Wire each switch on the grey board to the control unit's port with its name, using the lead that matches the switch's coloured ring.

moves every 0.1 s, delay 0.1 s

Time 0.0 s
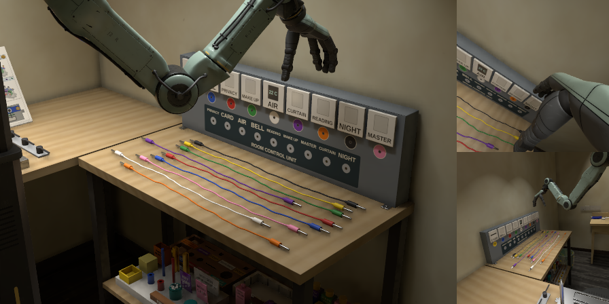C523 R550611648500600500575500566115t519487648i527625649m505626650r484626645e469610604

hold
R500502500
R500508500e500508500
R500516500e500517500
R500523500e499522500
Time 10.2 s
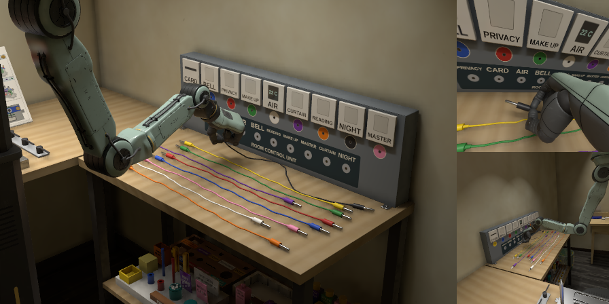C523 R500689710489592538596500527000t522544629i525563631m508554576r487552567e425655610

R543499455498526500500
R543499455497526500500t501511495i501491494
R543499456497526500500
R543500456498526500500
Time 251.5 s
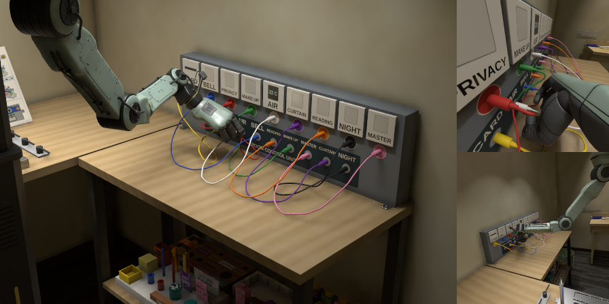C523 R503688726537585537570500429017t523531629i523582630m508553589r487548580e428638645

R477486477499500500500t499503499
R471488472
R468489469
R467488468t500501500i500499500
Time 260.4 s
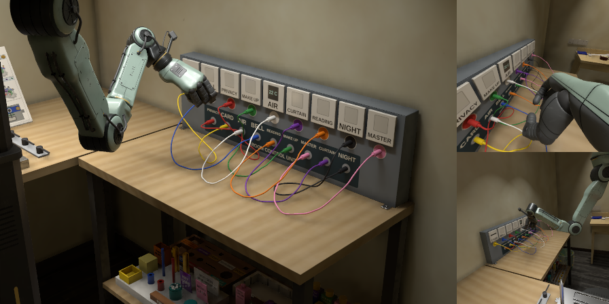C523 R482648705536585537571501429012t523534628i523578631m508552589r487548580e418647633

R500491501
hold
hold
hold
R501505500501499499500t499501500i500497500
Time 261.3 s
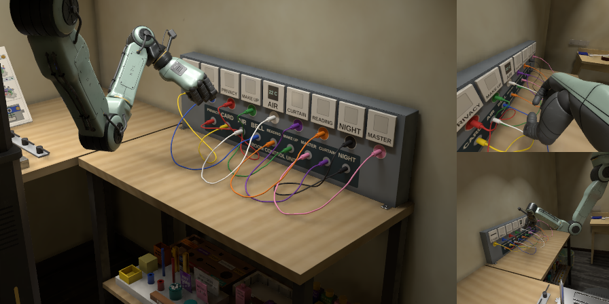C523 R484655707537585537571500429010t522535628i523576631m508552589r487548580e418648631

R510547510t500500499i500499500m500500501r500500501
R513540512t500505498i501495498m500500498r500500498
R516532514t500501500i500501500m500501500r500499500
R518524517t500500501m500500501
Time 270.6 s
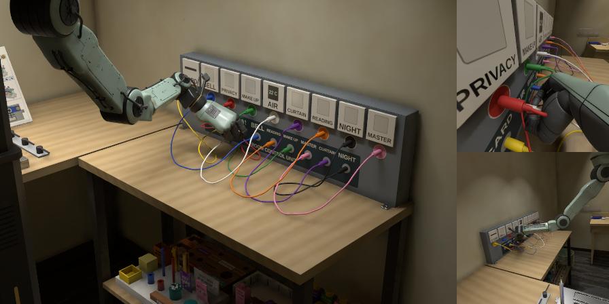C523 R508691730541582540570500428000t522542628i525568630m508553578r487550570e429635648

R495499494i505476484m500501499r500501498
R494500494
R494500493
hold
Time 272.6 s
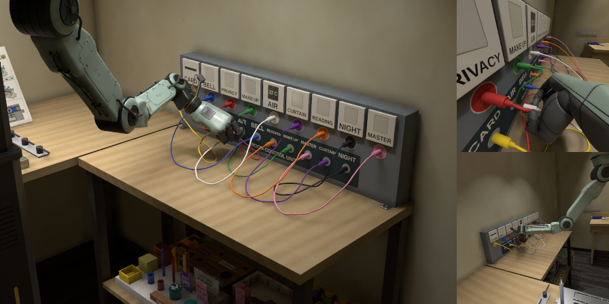C523 R504690726540583539570500428000t522543628i525568631m508554576r486551567e427639643

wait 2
R499500499
R498499498
R497496498
R498493498
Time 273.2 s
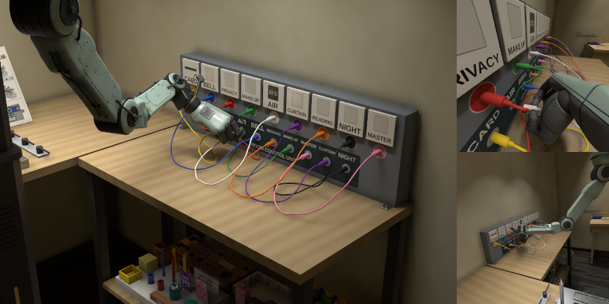C523 R503690726540583539570500428000t521543628i525568631m508554576r486551567e426640642

R500491499
R501490499
R503492498
R506495495
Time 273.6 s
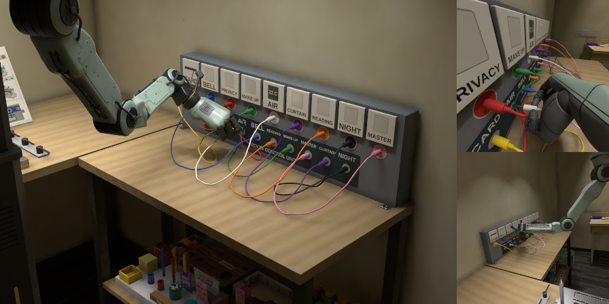C523 R503686725540583539570500428000t521543628i525568631m508554576r486551567e426640641

R507499493
R508500492
R508501492
R508501492
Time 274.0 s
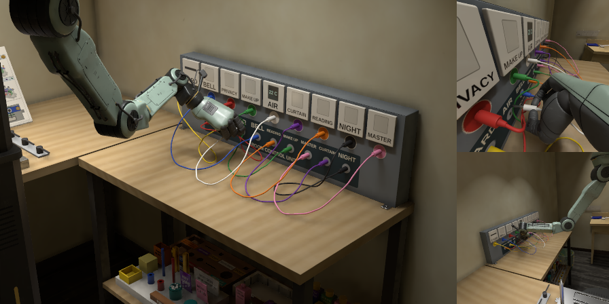C523 R506685722540583539570500428000t521543628i525568631m508554576r486551567e427641640

R507501492
R507501492
R506501494
R504501496
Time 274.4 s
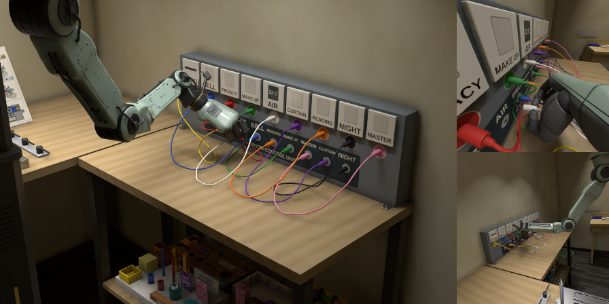C523 R510686719540583539570500428000t521543628i525568631m508554576r486551567e428643637

R497501501
R491500506
R488500508
R488501508
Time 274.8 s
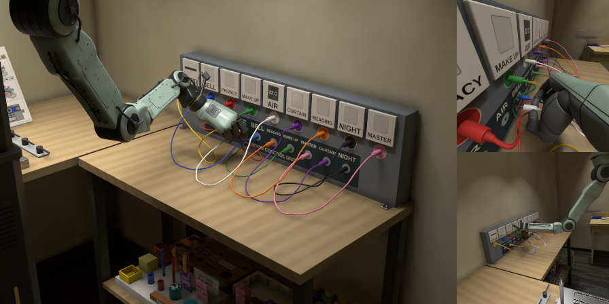C523 R507686720540583539570500428000t521543628i525568631m508554576r486551567e427643637

R490503508
R492504507
R494506505
R495508504
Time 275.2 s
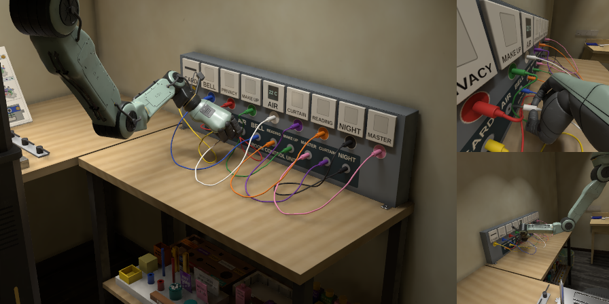C523 R503688723540583539570500428000t521543628i525568631m508554576r486551567e426642640

R496506504
R497504502
R499502501
hold
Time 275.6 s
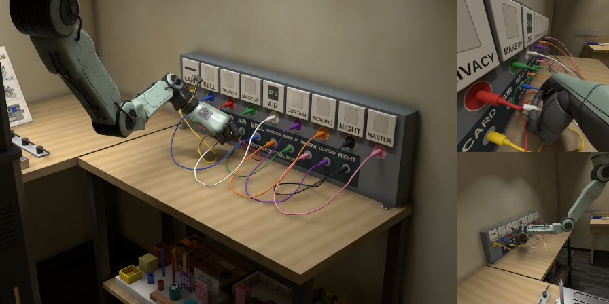C523 R502690724540583539570500428000t521543628i525568631m508554576r486551567e425641641

hold
hold
R498500498
R496500495
R493500493
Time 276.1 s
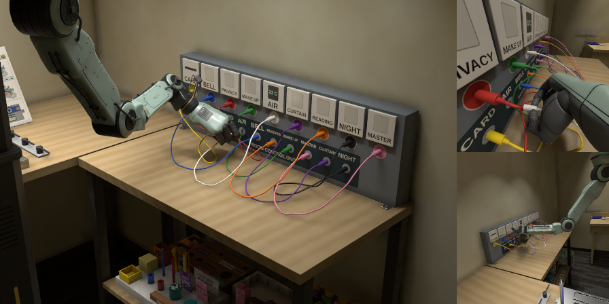C523 R501690724540583539570500428000t521543628i525568631m508554576r486551567e425641640

R492500492
R493500493
R494500494
R496500497
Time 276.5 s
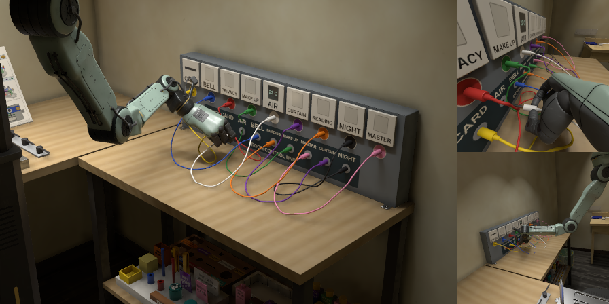C523 R498690720540583539570500428000t521543628i525568631m508554576r486551567e423645636

hold
hold
R501501503
R503502506
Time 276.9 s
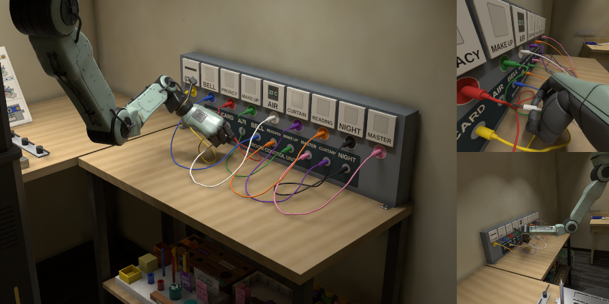C523 R497691721540583539570500428000t521543628i525568631m508554576r486551567e423645636

R504503510
R505505512
R503510509
R502513504
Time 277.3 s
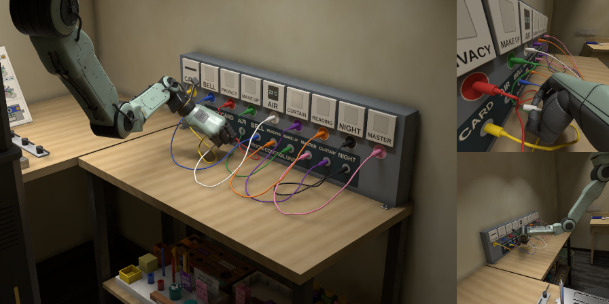C523 R499693725540583539570500428000t521543628i525568631m508554576r486551567e424642640

R501515501
R502514500
R504511497
R506507494
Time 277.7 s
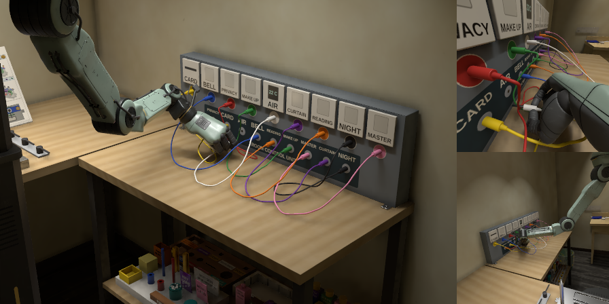C523 R500699725540583539570500428000t521543628i525568631m508554576r486551567e425640642

R508504491
R510501490
R510500490
R509500490
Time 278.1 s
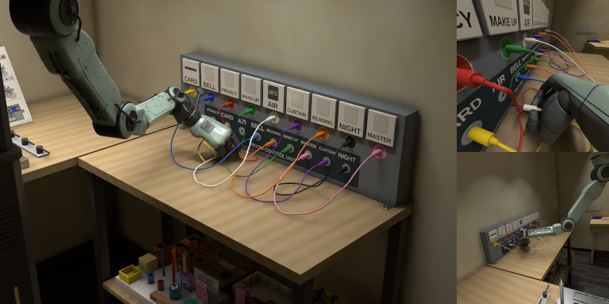C523 R504700721540583539570500428000t521543628i525568631m508554576r486551567e426642640

R509500490
R509500491
R508500492
R505499495
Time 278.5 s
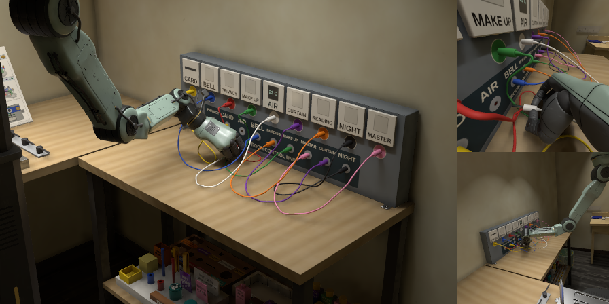C523 R508700717540583539570500429000t521543628i525568631m508554576r486551567e427644636

R497496501
R490493506
R487491509
R487491510
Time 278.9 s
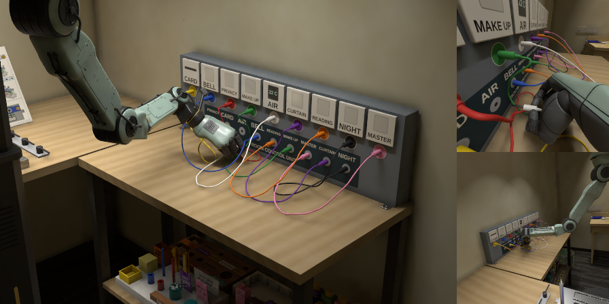C523 R506698718540583539570500428000t521543628i525568631m508554576r486551567e426644636

R489491509
R491490507
R494489506
R497489505
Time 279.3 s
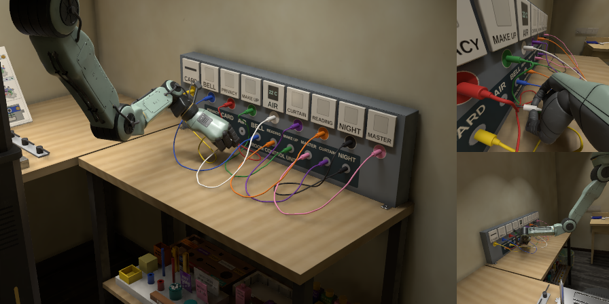C523 R501694722540583539570500428000t521543628i525568631m508554576r486551567e425643638

R499490504
R500493502
hold
R500499500
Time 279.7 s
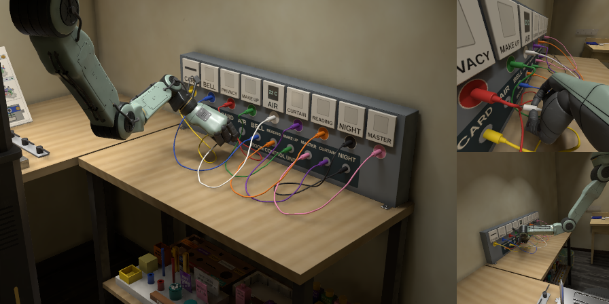C523 R501691723540583539570500428000t521543628i525568631m508554576r486551567e424642639

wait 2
R501496501
R502492502
R502488503
R503486503
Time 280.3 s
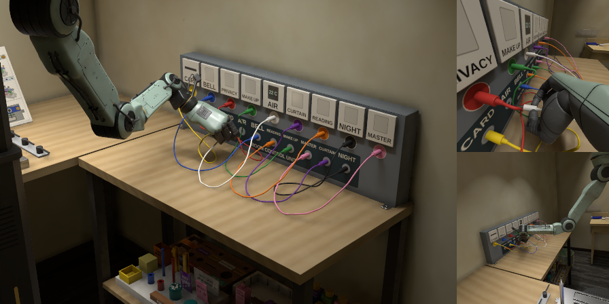C523 R501689724540583539570500428000t521543628i525568631m508554576r486551567e425642640

R505485501
R508487498
R511492493
R513497488
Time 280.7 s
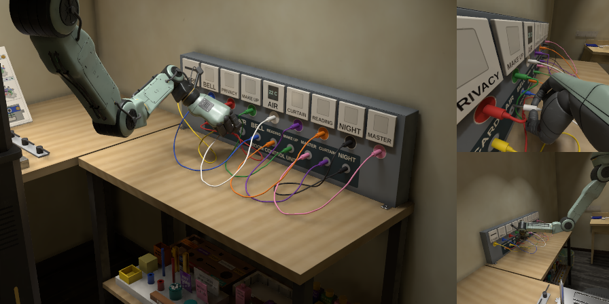C523 R503683724540583539570500428000t521543628i525568631m508554576r486551567e426641641

R514500485
R515501485
R515500485
R515500485
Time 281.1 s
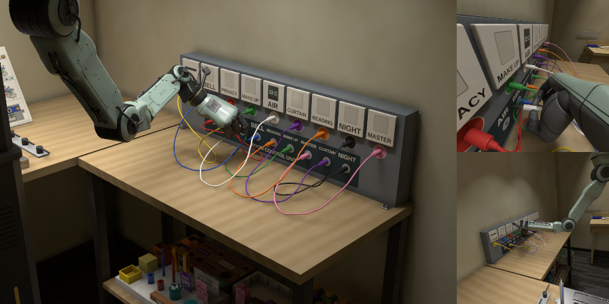C523 R509682718540583539570500428000t521543628i525568631m508554576r486551567e428643637

R514501485
R514500485
R511500488
R508500491
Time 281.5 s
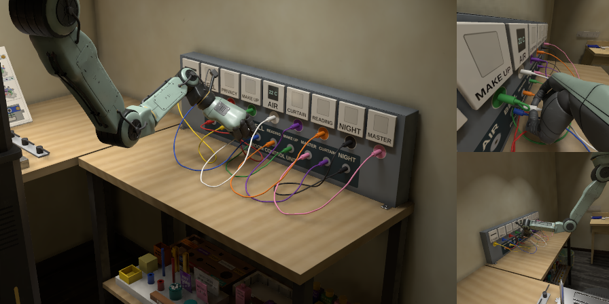C523 R516682712540583539570500429000t521543628i525568631m508554576r486551567e430645632

R504500495
hold
R500500500
hold
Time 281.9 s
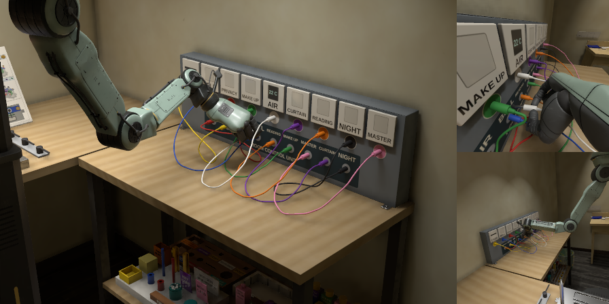C523 R518682709540583539570500429000t521543628i525568631m508554576r486551567e430646631

hold
R495500500500502500500
R489500500500504500500
R483501501500507500500
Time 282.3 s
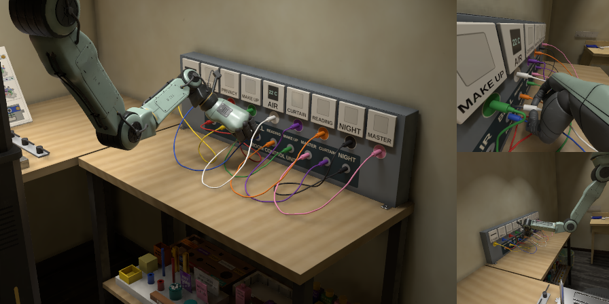C523 R516682709541583538568500427000t521543628i525568631m508554576r486551567e430646631

R479503503500509500500
R481505508500509500500
R484507512499510500500
R486508515499510501500
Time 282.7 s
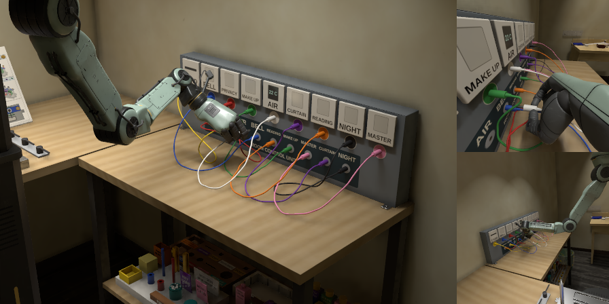C523 R508684712547582532556500417000t521543628i525568631m508554576r486551567e427642638

R486508516500509501500
R487508516500509500500
R487507515500509500500
R489506513500508501500
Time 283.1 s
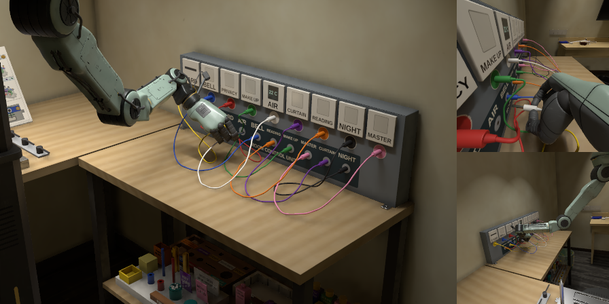C523 R503688718551582526546500411000t521543628i525568631m508554576r486551567e428636647

R492505510500506501500
R494503506500503501500
R497501503500502501500
R499500501
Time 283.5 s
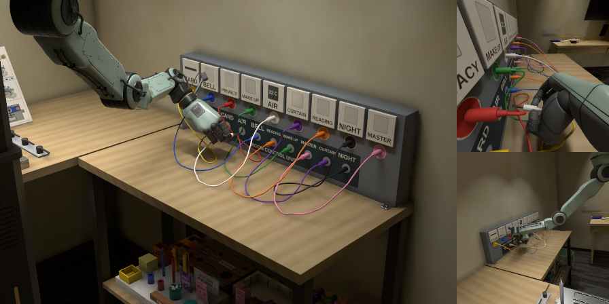C523 R499690721552583521538500408000t521543628i525568631m508554576r486551567e428627656

hold
hold
hold
R501500499501495499500
R502499498501491499500
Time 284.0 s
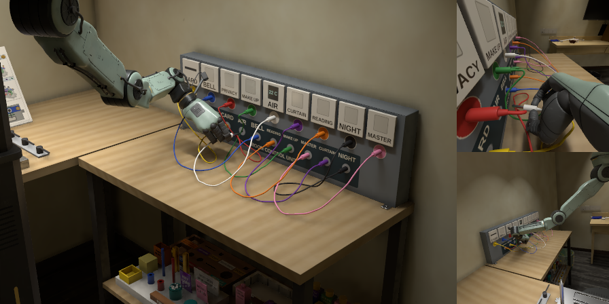C523 R499690722552583522539500408000t521543628i525568631m508554576r486551567e428628655

R502499496501487499500
R503498496501484498500
R504500495502482498500
R505499497502482498500
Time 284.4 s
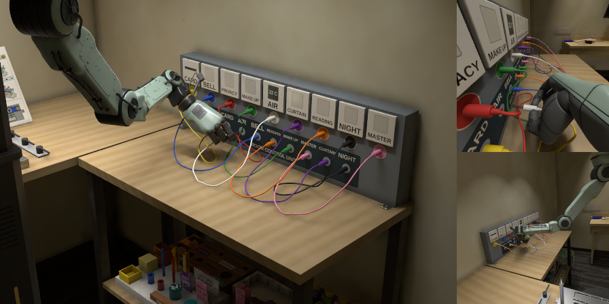C523 R500689721547582534557501418000t521543628i525568631m508554576r486551567e425641642

R506499498502482499500
R508500501501483499500
R508501503501487499500
R507501505501492499500
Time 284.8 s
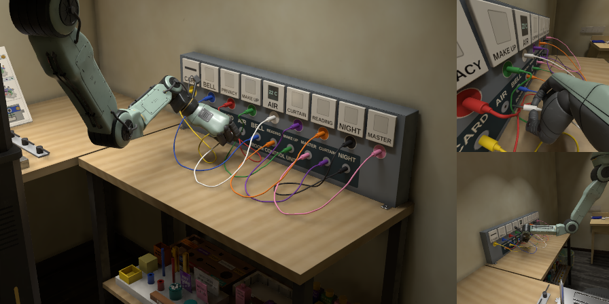C523 R502689721539580545575501434000t521543628i525568631m508554576r486551567e424646633

R506501506500498500500
R503502507500502500500
R500502506500508500500
R497503505500513500500
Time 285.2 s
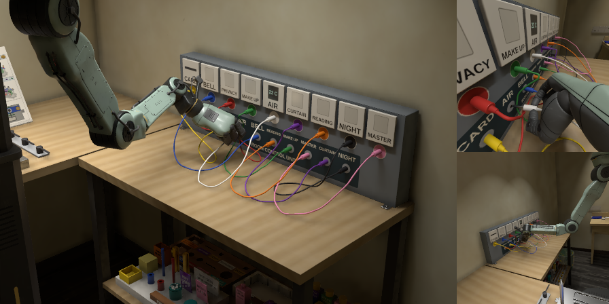C523 R505690724537580547577501437000t521543628i525568631m508554576r486551567e425645635

R495502505500514500500
R495502505500514500500
R496501503500509500500
R499500501
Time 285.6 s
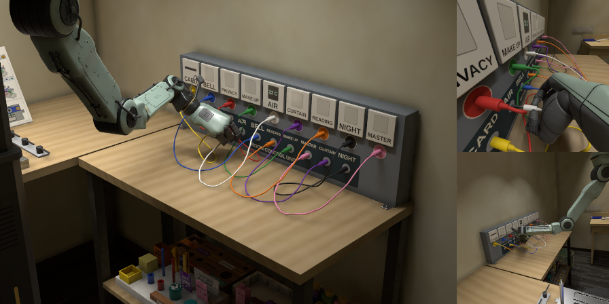C523 R503691726545580540564501424000t521543628i525568631m508554576r486551567e426639644

R502500501
R504500503
R504500503
R503500503
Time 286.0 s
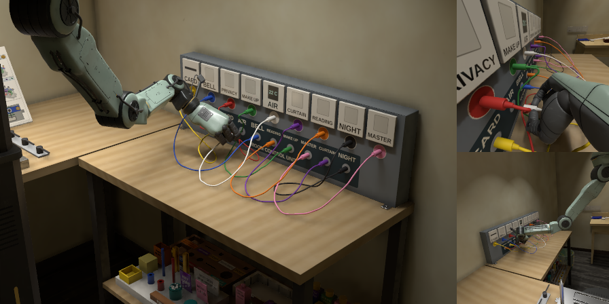C523 R504691726546580538562501422000t521543628i525568631m508554576r486551567e427637646

R502500502
hold
hold
hold
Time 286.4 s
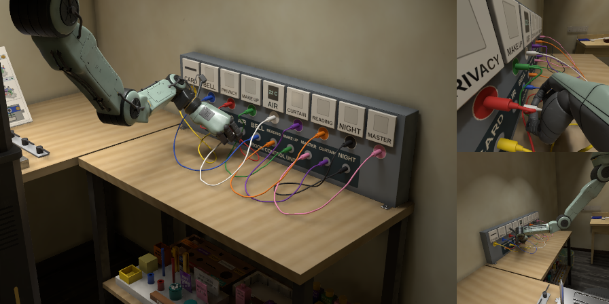C523 R505691727546580538562501422000t521543628i525568631m508554576r486551567e427636647

R501500501
R502500502
R503499503
R504499504
R505500505
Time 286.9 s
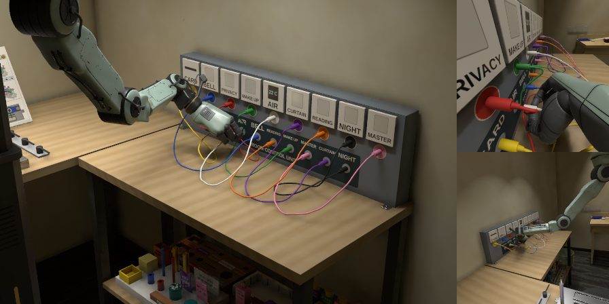C523 R505691728546580538562501422000t520543628i525568631m508554576r486551567e428635648

R505500506
R505500506
R504500505
R504500504500500500500
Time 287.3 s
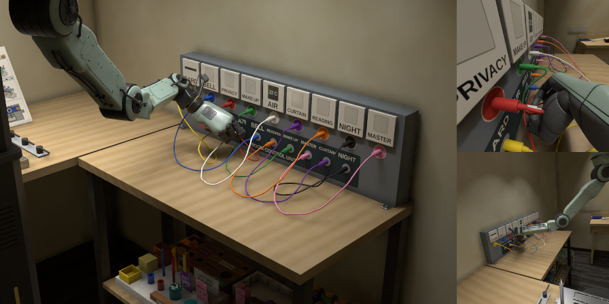C523 R507691729546580538562501422000t520543628i525568631m508554576r486551567e429633650

R504500504
hold
hold
R504500505
